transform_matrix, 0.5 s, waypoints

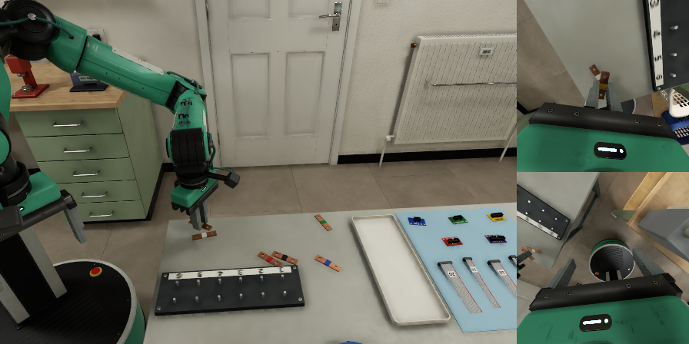R 547 17 221, 0 0 -100, 0 -100 0, 110. L 527 326 56, 0 0 -100, 24 -97 0, 14. Camera 1023 -22 621, -54 61 -58, 75 66 -1
right matrix: 1.000 0.000 -0.002 0.547 0.000 -1.000 -0.002 0.017 -0.002 0.002 -1.000 0.221; gripper: 0.110
left matrix: 0.971 0.241 0.000 0.527 0.241 -0.971 0.001 0.326 0.000 -0.001 -1.000 0.056; gripper: 0.014

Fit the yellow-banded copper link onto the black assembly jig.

right matrix: 1.000 0.000 -0.001 0.547 0.000 -1.000 0.000 0.017 -0.001 0.000 -1.000 0.222
left matrix: 0.937 -0.350 0.005 0.693 -0.350 -0.937 0.005 0.335 0.003 -0.006 -1.000 0.059; gripper: 0.000
